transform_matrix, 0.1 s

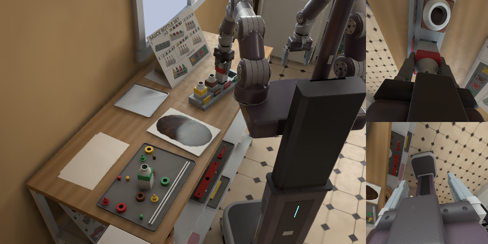R 335 -101 262, 0 0 -100, 0 -100 0, 94. L 524 187 116, 1 1 -100, 75 66 1, 53. Base. Camera -969 575 1165, 73 -9 -68, -12 -99 0
right matrix: 1.000 0.000 -0.002 0.335 0.000 -1.000 -0.001 -0.101 -0.002 0.001 -1.000 0.262; gripper: 0.094
left matrix: -0.663 0.749 0.010 0.524 0.749 0.663 0.011 0.187 0.002 0.015 -1.000 0.116; gripper: 0.053
base: 0.000 0.000 0.000

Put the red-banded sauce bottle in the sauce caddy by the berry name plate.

right matrix: 1.000 0.000 -0.001 0.336 0.000 -1.000 -0.002 -0.101 -0.001 0.002 -1.000 0.262
left matrix: -0.656 0.754 0.001 0.525 0.754 0.656 0.003 0.187 0.002 0.003 -1.000 0.108; gripper: 0.044
